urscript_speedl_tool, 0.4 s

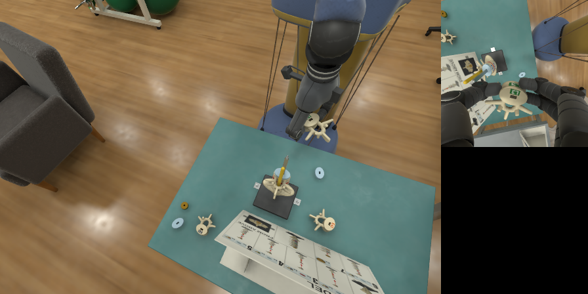R 166 533 355, 4 100 1, 68 -4 74, 34, tips 0 -34 160, 15 16 157, -15 29 160. Base. Camera 871, -10 87 49, 99 11 0

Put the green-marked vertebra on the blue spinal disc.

speedl(in_tool([-0.008, -0.051, -0.034, 0.02, -0.02, 0.74]), a=5)
rq_move(224)
set_thumb([0.000, 0.000, 0.000])
set_index([0.000, 0.000, 0.000])
set_middle([0.000, 0.000, 0.000])
set_base([0.000, 0.000, 0.000])
